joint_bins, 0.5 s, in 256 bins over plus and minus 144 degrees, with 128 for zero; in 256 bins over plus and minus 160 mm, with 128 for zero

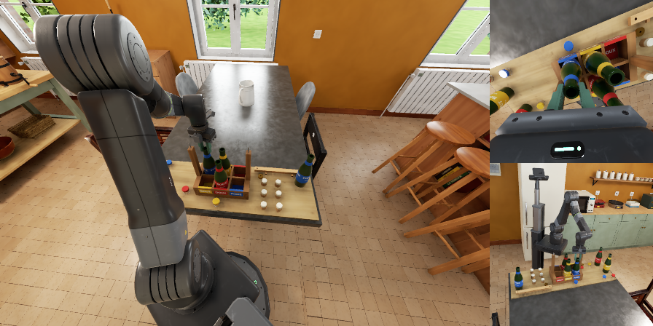R joints 40 35 87 0 58 29, 391 -363 233, 1 0 -100, -94 -35 0, 28. Torso joints 484. Base. Head -49 48. Camera -117 -61 764, 44 -50 -74, -75 -66 0

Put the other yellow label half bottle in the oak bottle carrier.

128 128 128 128 128 128 130 128 128 128 128 128 128
